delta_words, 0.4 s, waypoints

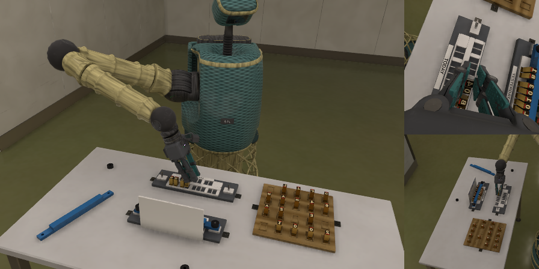R -23 751 1043, 41 90 -12, -26 -1 -97, 18. Base. Camera 1703, 1 49 87, 100 -2 0

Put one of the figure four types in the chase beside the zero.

R left 1 down 8 away 1 cw 1 close 18 B500500500
